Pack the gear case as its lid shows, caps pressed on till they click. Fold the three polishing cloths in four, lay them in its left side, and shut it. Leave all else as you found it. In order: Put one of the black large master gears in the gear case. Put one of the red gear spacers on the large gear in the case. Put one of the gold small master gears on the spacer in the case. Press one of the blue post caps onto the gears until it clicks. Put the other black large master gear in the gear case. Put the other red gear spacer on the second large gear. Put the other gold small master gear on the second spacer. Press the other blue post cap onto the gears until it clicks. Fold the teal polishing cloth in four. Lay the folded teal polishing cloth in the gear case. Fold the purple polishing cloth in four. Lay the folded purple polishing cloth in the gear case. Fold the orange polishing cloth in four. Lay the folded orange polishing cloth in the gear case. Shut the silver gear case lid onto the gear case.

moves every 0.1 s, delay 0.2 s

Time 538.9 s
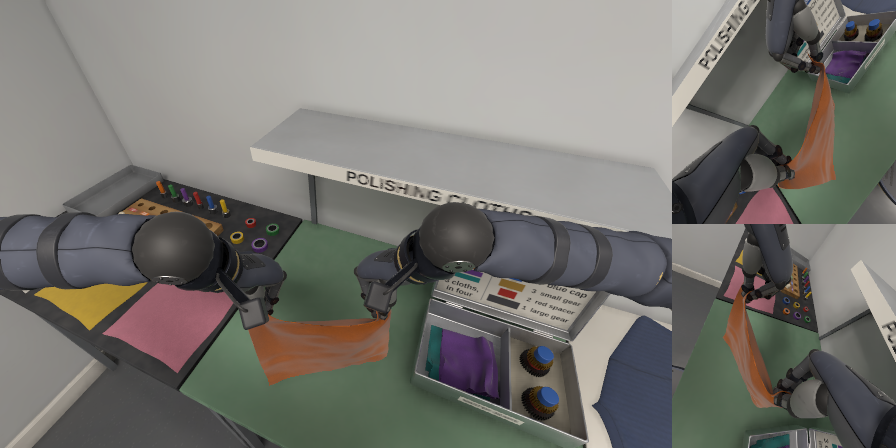C543 R522605316513598485436520574000t515541625i522550626m506548626r490543556l478542551e612566300 L473606315481598490441480422000t517456625i525449626m506454626r490457556l478459551e387548290 E500543

R501503501500505500500 L499504502499491500500
R501503502500505500500 L499503502499491500500
R501504502499505499500 L499503502499491501500
R501506503499505499500 L499505503500492501500
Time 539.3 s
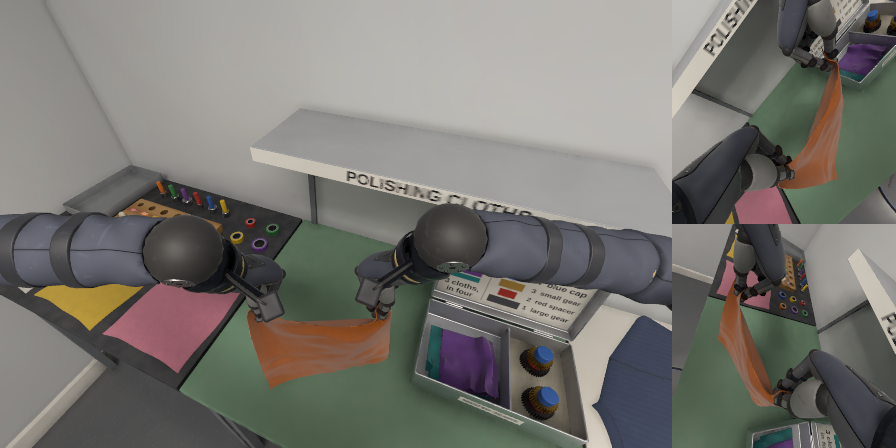C543 R522607317512598483441521578000t515541625i522550626m506548626r490543556l478542551e611566301 L473607316482597486451479415000t517456625i525449626m506454626r490457556l478459551e389548292 E500543

R501509506501505500500 L499509507501492500500
R501512510502504501500 L499513510502492499500
R500516514503504502500 L499516514503493499500
R499519518503505502500 L498518518503493499500
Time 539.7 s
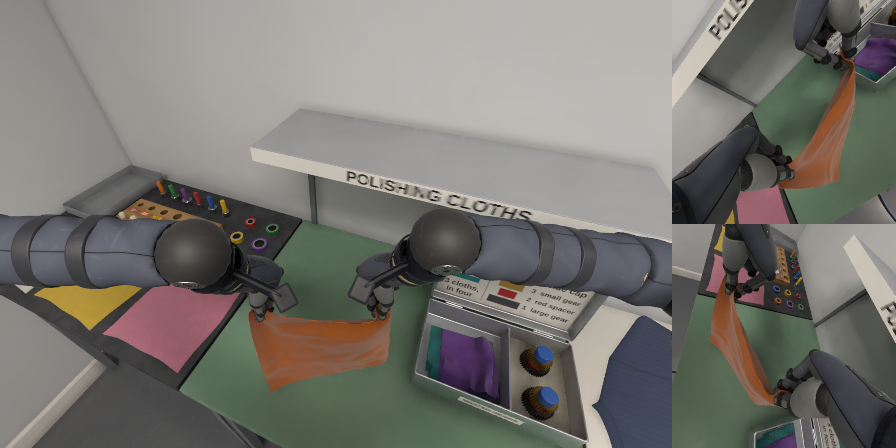C543 R522609318512598482448522582000t515541625i522551626m506548626r490543556l478542551e610567301 L472609317484597484463479410000t517456625i525449626m506454626r490457556l478459551e390550294 E500543

R499518519503504502500 L498518518503496499500
R499516519504502502500 L498516519504499499500
R499514519504501502500 L499514519505500499500
R499513519504501502500 L499513518504500498500
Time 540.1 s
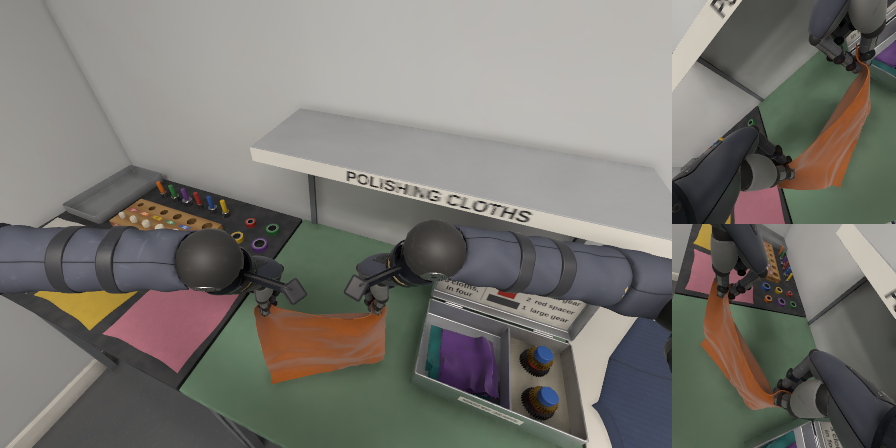C543 R522617326508599485452517586000t515541625i522551626m506548626r490543556l478542551e610572300 L471617325486598486471483406000t517456625i525449626m506454625r490457556l478459551e391555294 E500543

R499513519504502502500 L498513519504500498500
R499514518504502501500 L498514519504500499500
R499515518504501501500e497505500 L499515518504500499500e501505502
R499516517503501502500e497505500 L499516517504501499500
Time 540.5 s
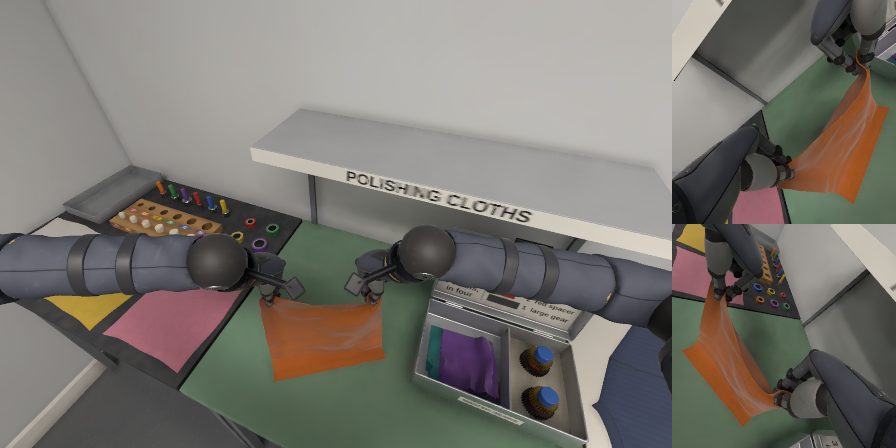C543 R521623335505599490454511588000t515541625i522551626m506548626r490543556l478542551e609576299 L471623333488599492471489405000t517456625i525449626m506454625r490457556l478459551e391559294 E500543

R499516517503502502500 L498516517504501499500
R499517516504502502500 L498516516503501498500
R499517516504501502500 L498517516503501498500
R499517516503501501500 L499517516504501499500
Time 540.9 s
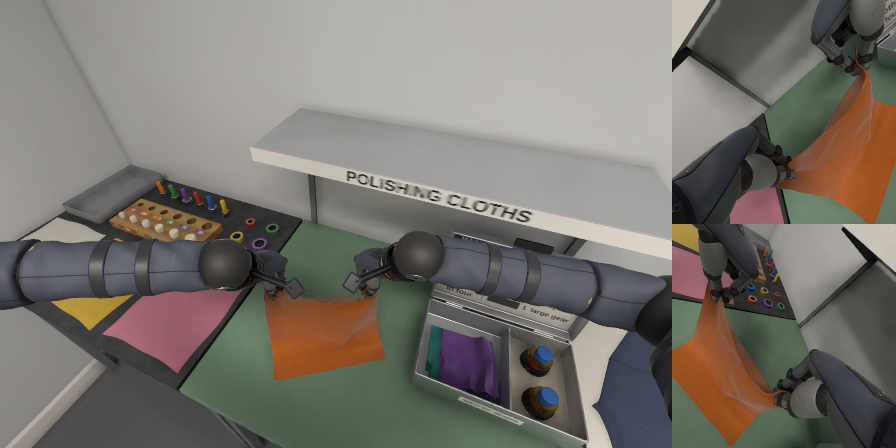C543 R521629341503600494455507589000t515541625i522551626m506548626r490543556l478542551e608578299 L470629340489599497470494405000t517456625i525449626m506454625r490457556l478459551e392561295 E500543

R499517516503502501500 L500518516503501499500
R500517516 L500517516503502499500
R500518516502501501500 L499517516
R500517516502502501500 L499517516502501499500
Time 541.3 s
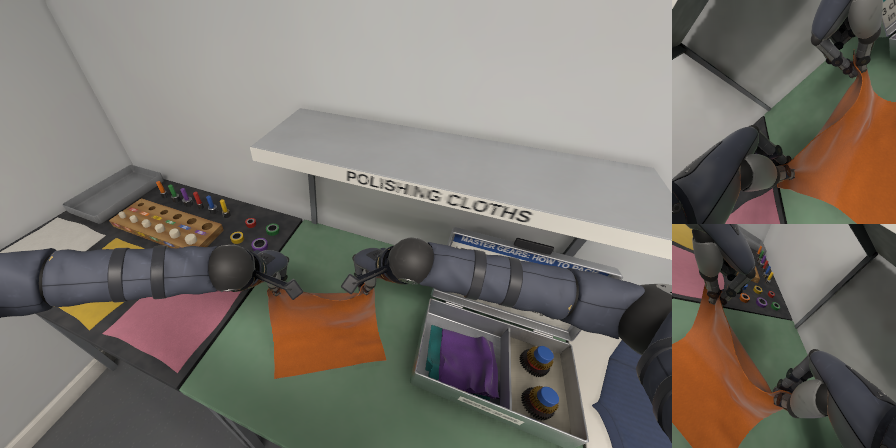C543 R520638350501600499458501591000t515541625i522551626m506548626r490543556l478542551e606583299 L470638349491600502468499405000t517456625i524449626m506454625r490457556l478459551e394566295 E500543

R500517515502502501500 L500518516502501499500
R500517516 L500517516502501499500
R500517517502501501500e491505503 L500517516502501499500e508506505
R500517517502501501500e491504503 L500516517502501499500
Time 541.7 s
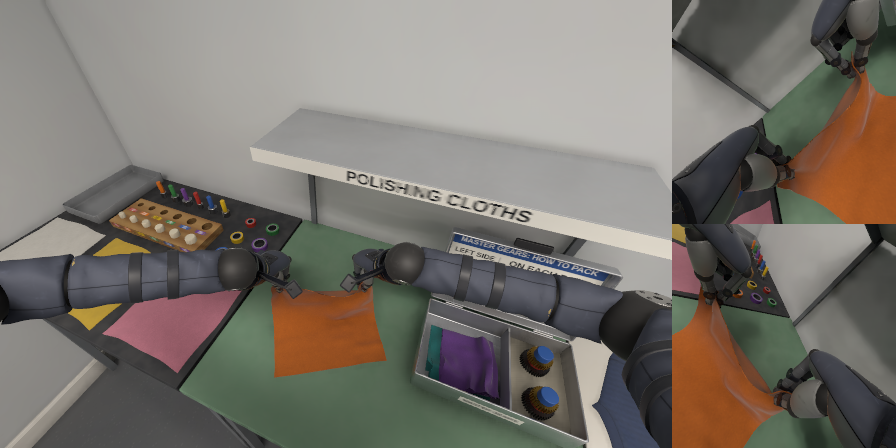C543 R520646357499600501460498591000t515541625i522551626m506548626r490543556l478542551e603586299 L469646356492600505466502406000t517456625i524449626m506454625r490457556l478459551e396570296 E500543

R500517517502501501500 L500516518502501499500
R500517516503500501500 L500517517502501499500
R500516517503500501500 L499517517503500499500
R500515518502500501500 L500515518
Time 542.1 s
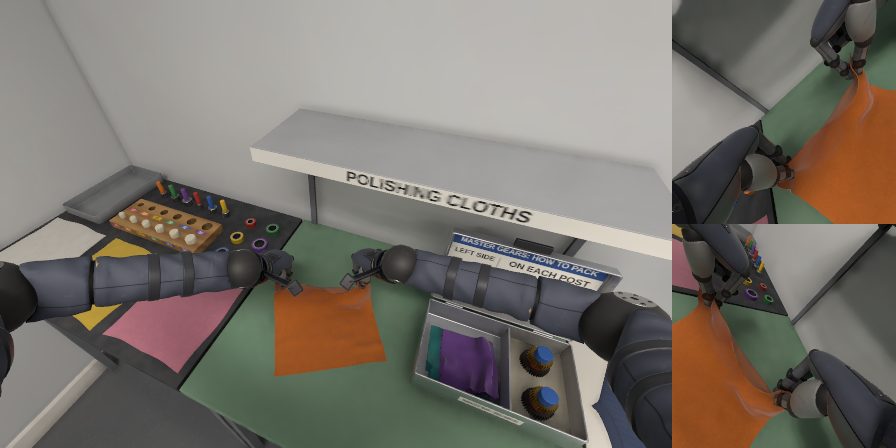C543 R520654365498600504461496592000t515541625i522551626m506548625r490543556l478542551e598589300 L469653364494600507464504407000t517456625i524449626m506454625r490457556l478459551e400573299 E500543

R500514519502500501500 L500514518503500499500
R500513519503500501500 L500512519503500499500
R500511519503500501500 L500510519503500499500
R500508519503500501500 L500508520503500499500
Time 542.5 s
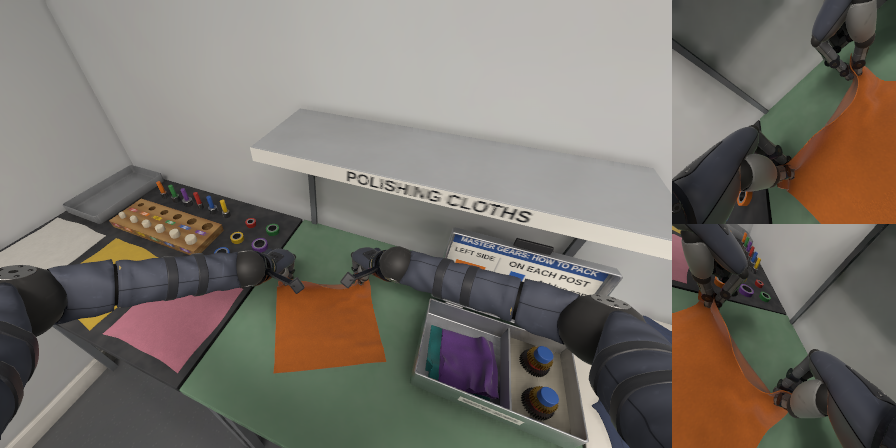C543 R519660373497600507461493592000t515541625i522551626m506547625r490543556l478542551e593592301 L469660372495599511464508407000t517456625i524449626m506454625r490457556l478459551e405578300 E500543

R500506518503500501500 L500507518503500499500
R500505516 L499506516
R500503513502500501500 L500504513502500499500
R500502510 L499502510
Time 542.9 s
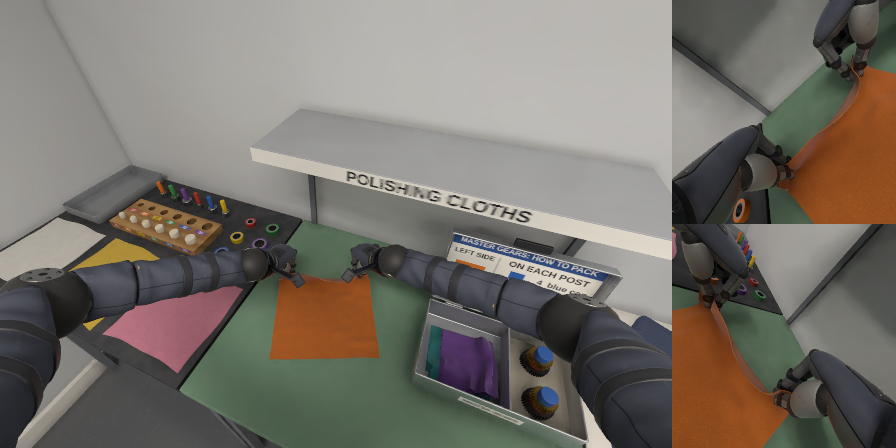C543 R519664380496599510461489591000t515541625i522550626m506547625r490543556l478542551e588593302 L469664379496599514464511407000t517456625i524449626m506454625r490457556l478459551e410581302 E500543

R500501505 L500501505
hold
hold
hold
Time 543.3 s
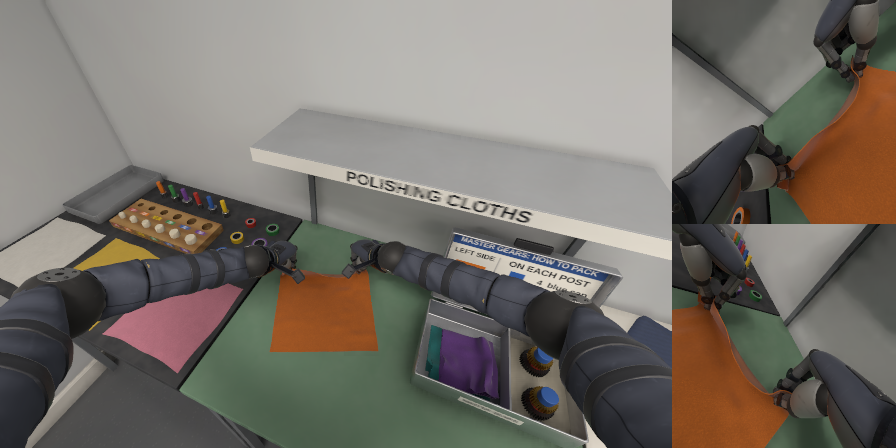C543 R519666386494599512461487591000t515541625i522550626m506547625r490543556l478542551e584593303 L469666385497599516464513408000t517456625i524449626m506454625r490457556l478459551e413582303 E500543

R501496496 L500495495e495495500
R501491491e511497498 L500490491500500499500
R500487486e515496497 L500487487
R500486484e516497495 L500486484500500499500
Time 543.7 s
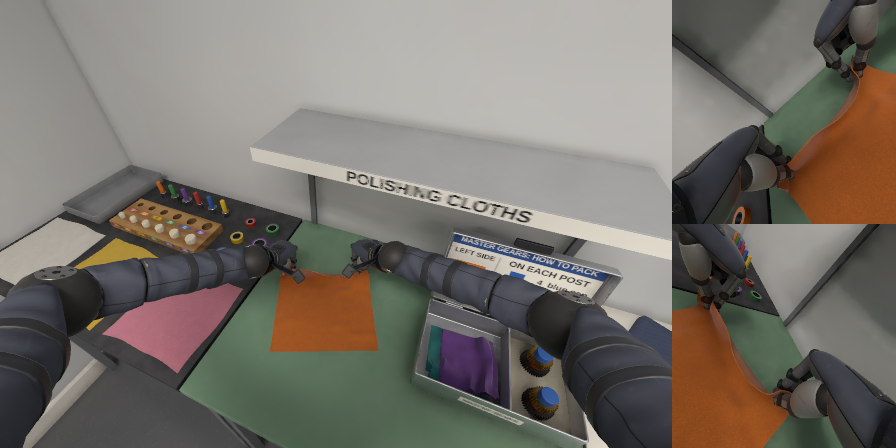C543 R519665385494599512461487591000t515541625i522550626m506547625r490543556l478542551e585593303 L469665384497599516464514408000t517456625i524449626m506454625r490457556l478459551e413582303 E500543

R500486483e516498494 L500485482500500499500
R500486482501501500500e515498494 L500486482500500499500
R500486481 L500486482500500499500
R501486481501501501500 L500486482501500498500
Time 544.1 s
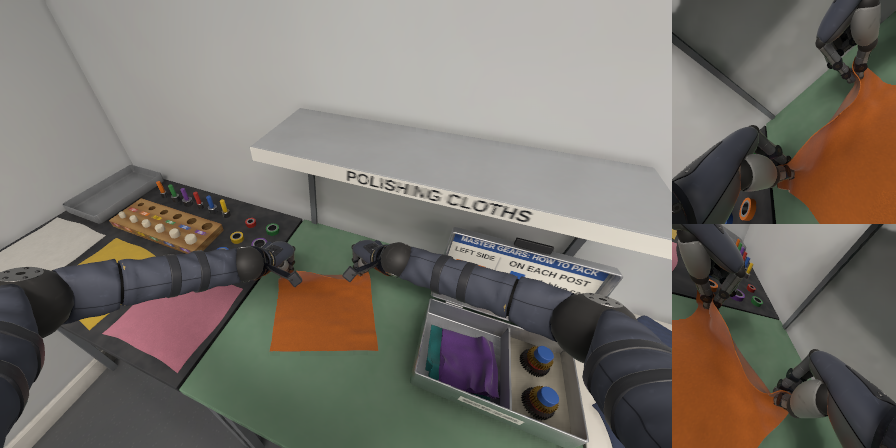C543 R520659379494599513461486591000t515541625i522550626m506547625r490543556l478542551e592592301 L469659378498599516465514408000t517456625i524449626m506454625r490457556l478459551e406579301 E500543

R501487481 L500487481501500498500
R500489480501500501500 L500489479501500498500
R500493480502501501500 L500493479501500498500
R501498479502502500500 L500499479501500498500
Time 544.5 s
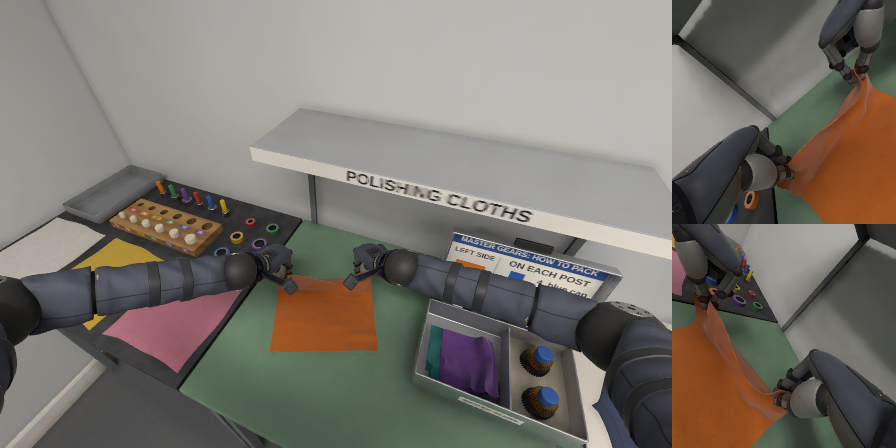C543 R520652369494599515463484591000t515541625i522550626m506547625r490543556l478542551e599592298 L469652368500598517465517408000t517456625i524449626m506454625r490457556l478459551e399577296 E500543

R500503478502502500500 L500503478501500498500
R501507478502502501500 L500506478502499498500e491506488
R500509479502502501500 L500509479502499498500
R501511481502502501500 L500511481502499498500
